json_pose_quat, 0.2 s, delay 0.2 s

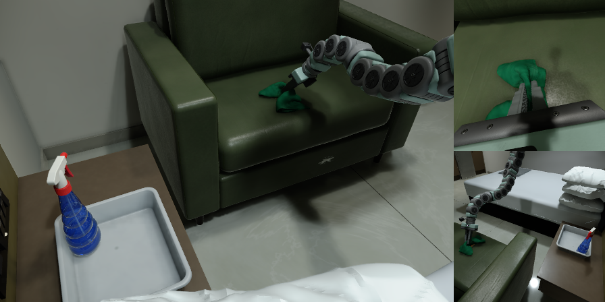R 68 -701 479, 16 -59 -79, -96 -27 0, 11. Base. Camera 775 310 1172, -31 -70 -64, -91 41 0
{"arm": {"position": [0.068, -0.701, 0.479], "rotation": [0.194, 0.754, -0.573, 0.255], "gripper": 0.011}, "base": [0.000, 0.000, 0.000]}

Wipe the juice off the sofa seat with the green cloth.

{"arm": {"position": [0.079, -0.690, 0.475], "rotation": [0.194, 0.753, -0.575, 0.255], "gripper": 0.006}}
